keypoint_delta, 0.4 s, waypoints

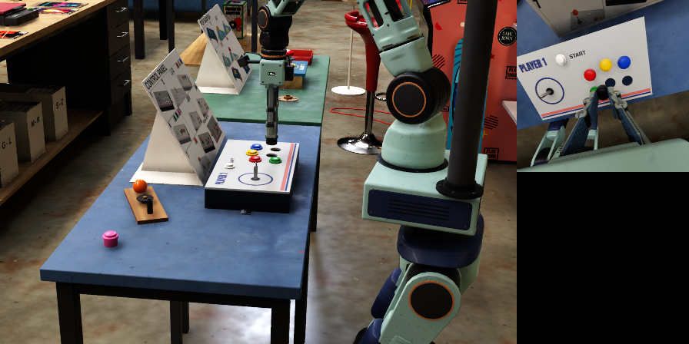R 46 582 1850, 0 100 -1, 12 1 99, 23. Base. Camera 1579, 1 36 93, 100 -2 0

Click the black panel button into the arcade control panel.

R502529521502500525496499479 B500500500
